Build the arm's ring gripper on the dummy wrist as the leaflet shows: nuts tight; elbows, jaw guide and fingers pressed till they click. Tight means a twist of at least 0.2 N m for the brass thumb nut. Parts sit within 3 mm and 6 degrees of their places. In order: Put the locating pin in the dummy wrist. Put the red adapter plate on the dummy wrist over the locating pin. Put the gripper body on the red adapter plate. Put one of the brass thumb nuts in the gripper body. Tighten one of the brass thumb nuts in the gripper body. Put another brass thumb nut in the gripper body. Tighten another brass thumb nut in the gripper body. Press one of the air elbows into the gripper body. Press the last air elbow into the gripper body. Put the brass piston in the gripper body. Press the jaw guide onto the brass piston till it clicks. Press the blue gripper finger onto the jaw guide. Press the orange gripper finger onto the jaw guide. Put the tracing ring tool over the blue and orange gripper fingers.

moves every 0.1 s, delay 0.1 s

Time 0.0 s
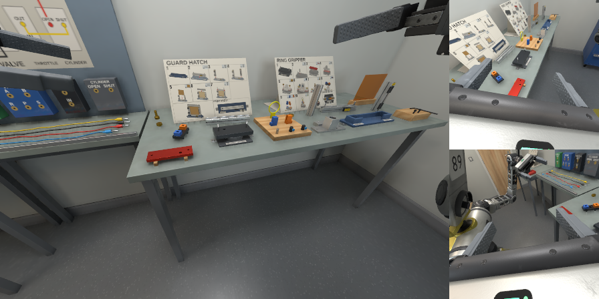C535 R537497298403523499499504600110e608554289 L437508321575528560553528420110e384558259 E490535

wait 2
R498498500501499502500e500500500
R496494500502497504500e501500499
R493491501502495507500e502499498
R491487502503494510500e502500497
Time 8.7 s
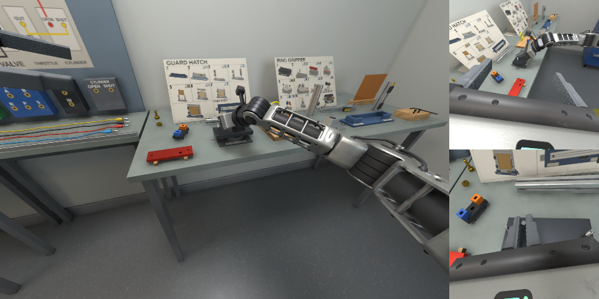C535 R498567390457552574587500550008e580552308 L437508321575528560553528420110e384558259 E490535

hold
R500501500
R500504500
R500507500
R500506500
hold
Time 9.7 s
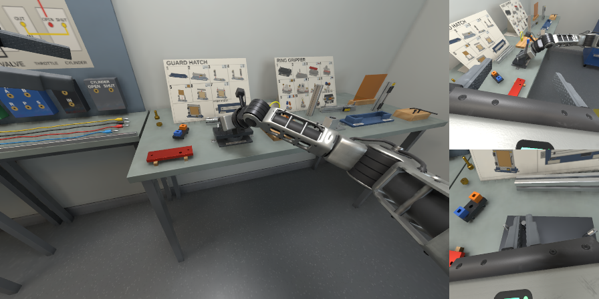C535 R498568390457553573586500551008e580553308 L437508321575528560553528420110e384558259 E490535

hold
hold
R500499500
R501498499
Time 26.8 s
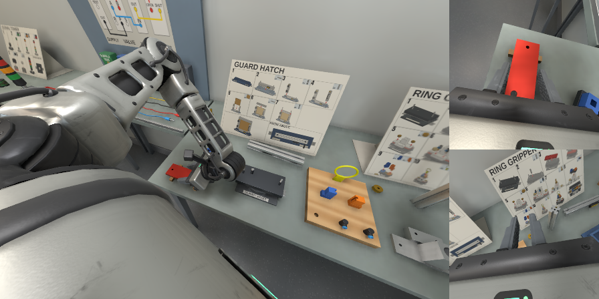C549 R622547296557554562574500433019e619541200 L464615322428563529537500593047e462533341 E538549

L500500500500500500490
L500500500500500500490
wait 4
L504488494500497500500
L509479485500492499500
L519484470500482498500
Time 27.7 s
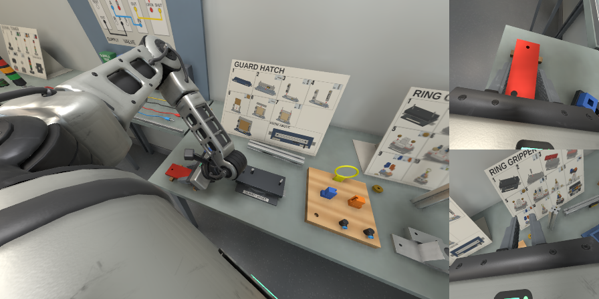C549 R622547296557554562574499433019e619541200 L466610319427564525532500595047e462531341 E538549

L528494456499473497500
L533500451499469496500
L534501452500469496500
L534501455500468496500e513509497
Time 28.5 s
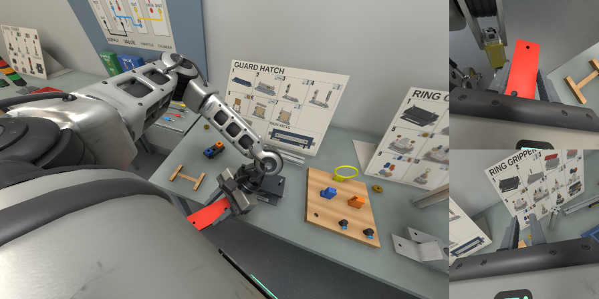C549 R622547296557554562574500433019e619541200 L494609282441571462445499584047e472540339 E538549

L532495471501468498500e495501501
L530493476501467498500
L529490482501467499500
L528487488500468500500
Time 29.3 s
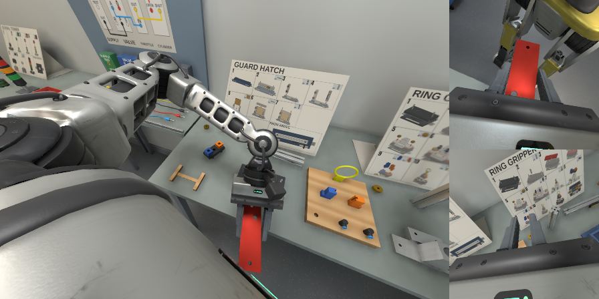C549 R622547296557554562574500433019e619541200 L517599270494572431400499508047e461538341 E538549

L518477522497469499500
L516476528496469499500
L514477533496469499500
L513480539497469498500
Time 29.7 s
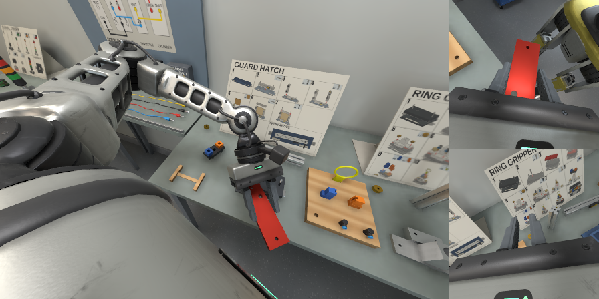C549 R622547296557554562574500433019e619541200 L524589281528569433408500461047e445533340 E538549

L512484542497469497500
L511493545497469497500
L510504546498469498500e477497491
L510520544499471499500
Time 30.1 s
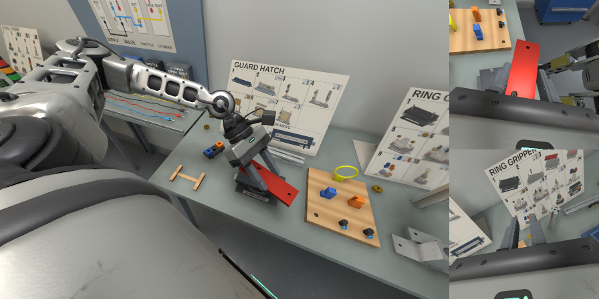C549 R622547296557554562574500433019e619541200 L530585302562564455441500419047e427531335 E538549

L509532539500474499500
L504530523500484499500
L501520508
L500512501
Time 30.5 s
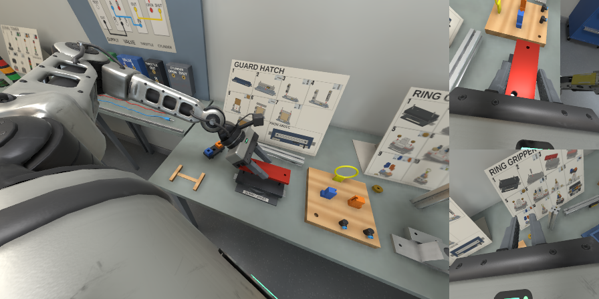C549 R622547296557554562574499433019e619541200 L532595313572563471463500407047e426532334 E538549

L500506500
hold
hold
hold
L500503499
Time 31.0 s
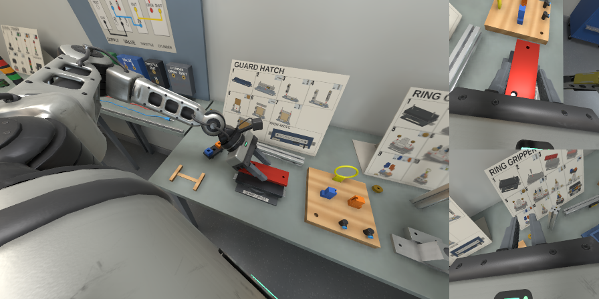C549 R622547296557554562574500433019e619541200 L532598313572563471463500407047e427534335 E538549

L501506500499501500500
L500507500
L500506500
L500505500
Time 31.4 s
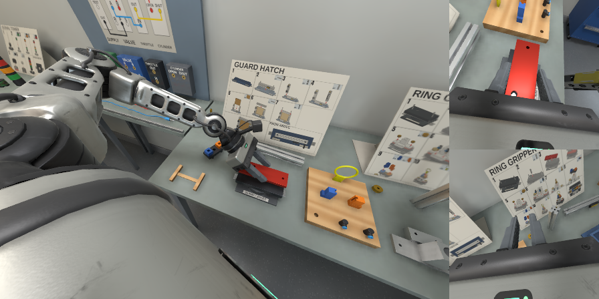C549 R622547296557554562574499433019e619541200 L532600313572563470462499408047e428535335 E538549

hold
hold
hold
L500504500
L500509500
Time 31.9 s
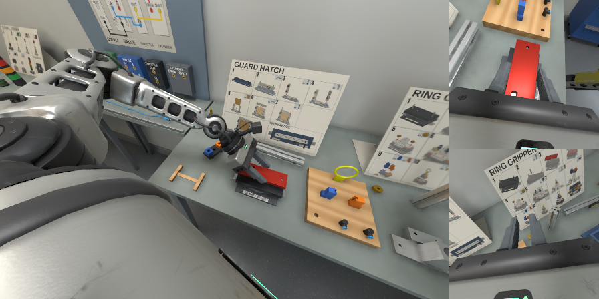C549 R622547296557554562574500433019e619541200 L533602313572563470462499408047e428536335 E538549

L500511499
L500511499
L500510500
L500508500
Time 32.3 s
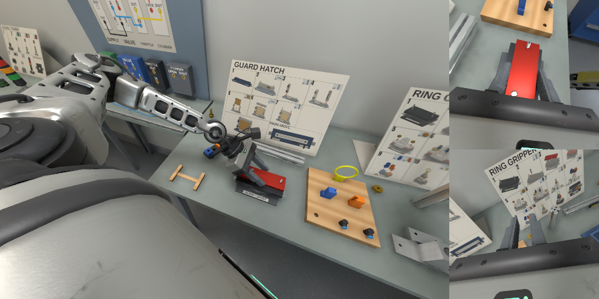C549 R622547296557554562574499433019e619541200 L532606313572563470462500408047e429537335 E538549

hold
L500502500
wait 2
E492499
E470496
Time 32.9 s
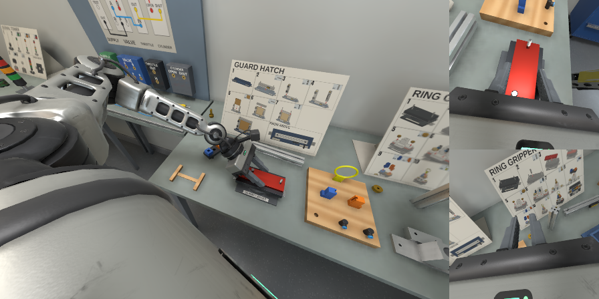C549 R622547296556554563574500433019e619541200 L532607313572563470462500407047e430539336 E538549

E438491
E405486
E380482
E368481
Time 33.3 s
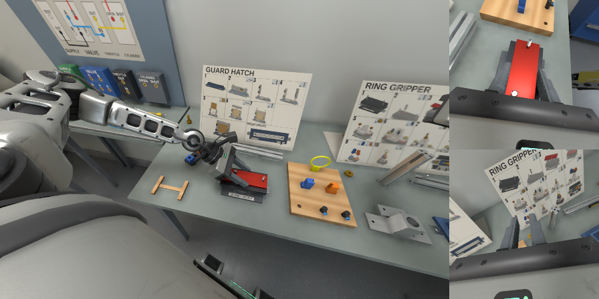C547 R605547320542554573587500451019e623542226 L514608318577563486483500402047e409539318 E525547

E372481
E391484
E423489
hold
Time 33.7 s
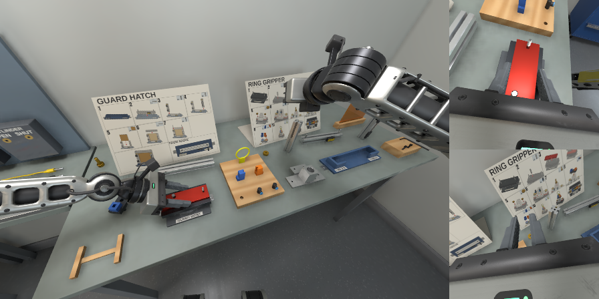C543 R543549361497554584600500503019e607544290 L466609312572563528537500407047e377541256 E494542

hold
hold
hold
hold
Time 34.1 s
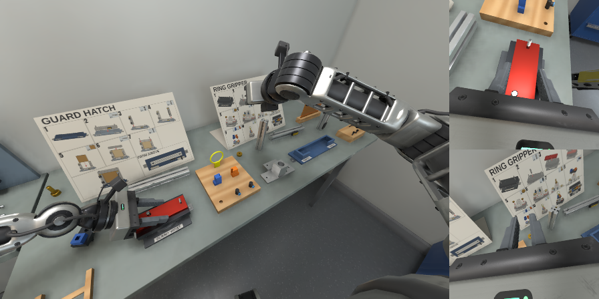C541 R523549366485554583598500518019e597544305 L455610306568563539550500413047e374541238 E485541

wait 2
R500500500500500500540 L500502500500500500511
R500500500500500500540
R500500500500500500540
R500500500500500500511
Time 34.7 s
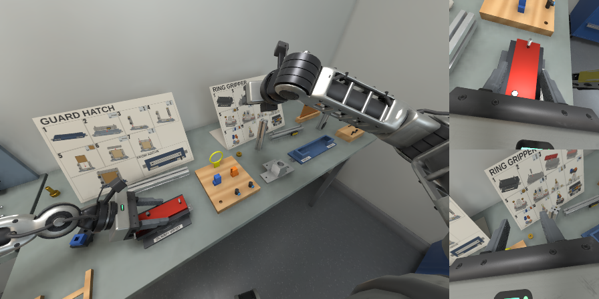C541 R523549366485554583598500518060e597544305 L455610306567563539550500413058e374541238 E485541

hold
hold
hold
hold
R501504511504499501500 L497497498
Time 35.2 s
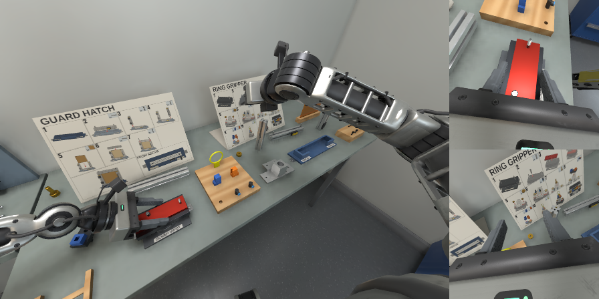C541 R523549366485554583598500518066e597544305 L455610305567563539550500413058e374541238 E485541

R503513534511497502500 L488488493
R505520551516495504500 L479477491500499501500
R507521556518494504500 L472468494499498502500
R510520556517493504500 L469463507498495503500
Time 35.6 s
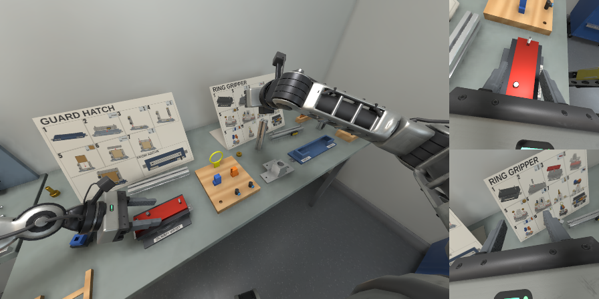C541 R524555382479538590597500523066e600550301 L448603303566564540551500414058e372538227 E485541

R513519555515493504500 L469462525497491504500
R520515551510493503500 L468466540497488503500e500485510
R531507543501493500500 L465472548500484500500
R538497528492496497500 L463480545503483497500
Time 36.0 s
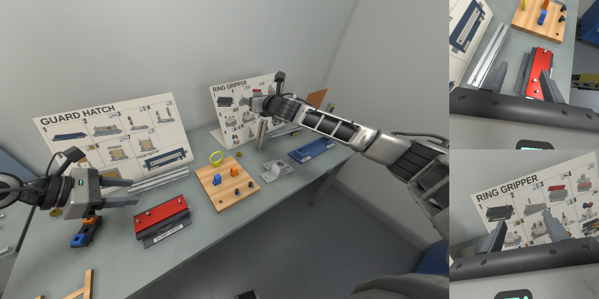C541 R531563405468522592594500533066e599552301 L434588315557568546563500423058e372532227 E485541

R540487508485500495500 L462488537504486496500
R538484493481502493500 L462493531505488496500
R537487481478505492500 L472496521504491497500
R536490472474509493500 L488498509
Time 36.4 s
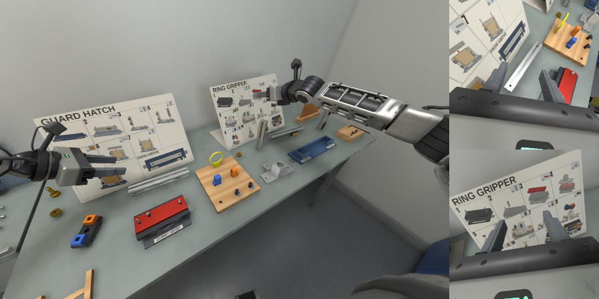C541 R546559408470541586594499534066e603538301 L419584329550562560577499436058e372533229 E485541

R532495463474514494500
R526502459476519495500
R519512459481524498500
R512521460486528500500
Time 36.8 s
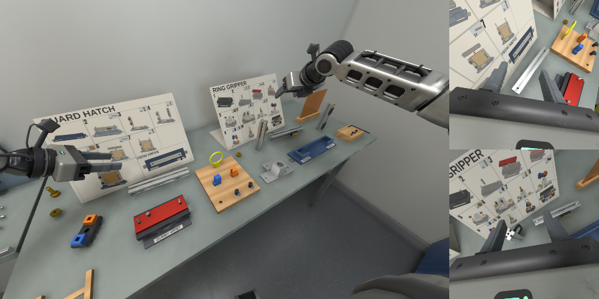C541 R560557393490572569599500514066e607531297 L416583332549561563579500439058e372534229 E485541

R506529461491531500500
R501534463495532500500
R497537466498532500500
R495539467500532500500
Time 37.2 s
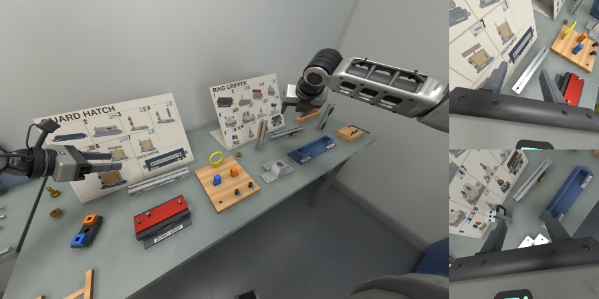C541 R564568376517581556596500471066e607532297 L416583332549561563579500439058e372534229 E485541

R493541468502532499500e484512515
R491543469503532498500e479514518 Le499497500
R490545471503531497500
R489548471503530496500
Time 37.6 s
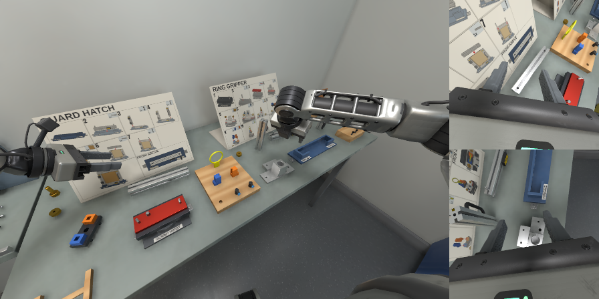C541 R561585362542580543571500430066e601537303 L416582332549561563579500439058e372533229 E485541

R492540479502522497500
R496525490
R499512498500502500500
R500505500
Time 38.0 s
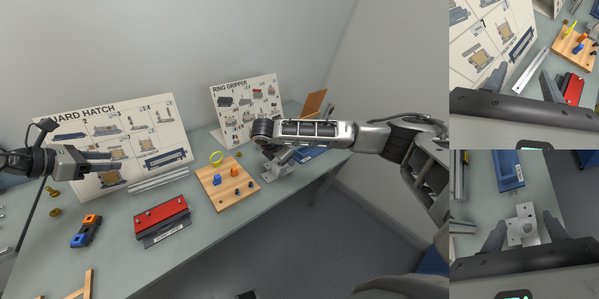C541 R558602353557576530547500412066e591546308 L416583332549561563579500439058e372532229 E485541

hold
hold
R500501500
R499507501
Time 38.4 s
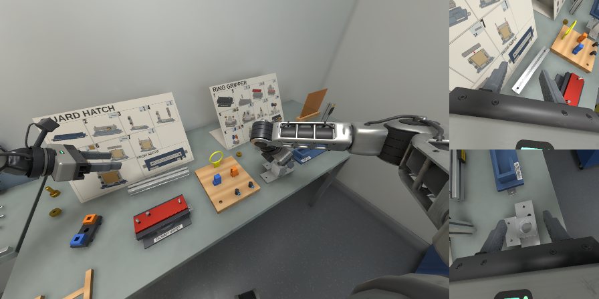C541 R558603353557577530546500411066e591547308 L416582332549561563579500439058e372532229 E485541

R498513501
R498516501
R500517500
R500515500
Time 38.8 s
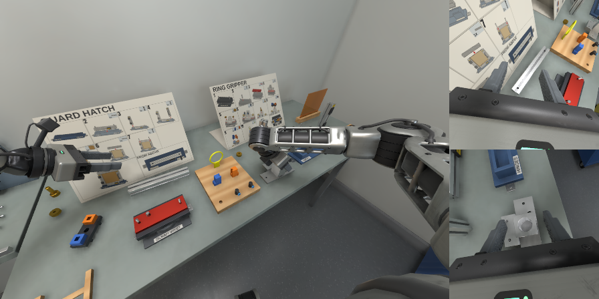C541 R557610353557576530546500411066e590549309 L416582332549561563579500439058e372532229 E485541

R500512500
R500507500
hold
hold
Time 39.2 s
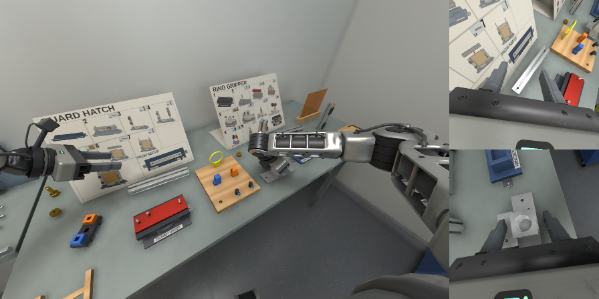C541 R557613353557577530546500411066e589551308 L416582332549561563579500439058e372532229 E485541

hold
R500500500500500500460
R500500500500500500460
R500500500500500500460
R500500500500500500490
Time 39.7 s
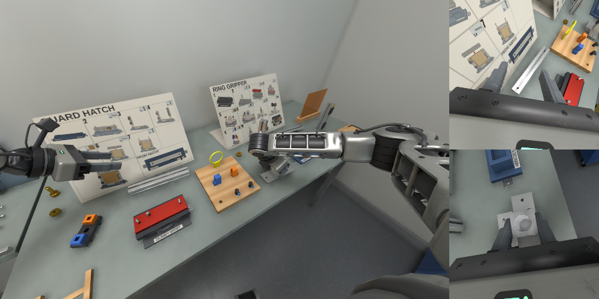C541 R557613353557577530546500411040e589551308 L416582332549561563579500439058e372532229 E485541

R500500500500500500490
R500500500500500500490
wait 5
R503488495500503501500
R508477486499507503500
R516478469498515506500
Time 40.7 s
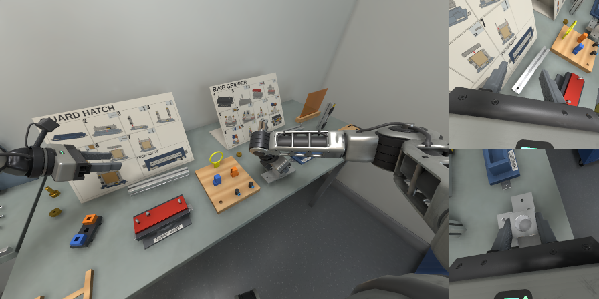C541 R558610351557577528544500410040e590550308 L416583332549561563579500439058e372532229 E485541

R523487453497524509500e530492481
R523492447498528509500e530493478 L500500500
R518492448499530509500e528495476
R511492451500531508500e523495478
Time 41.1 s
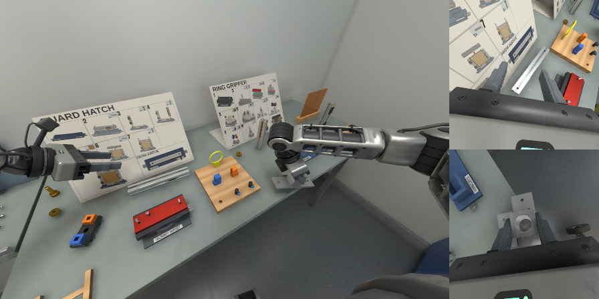C541 R568605329551586502504500400040e605546298 L416582332549561563579500439058e372532229 E485541

R505492455500531507500e519494481
R498492459501531505500e513495486
R492490463501531504500
R483488468501531502500
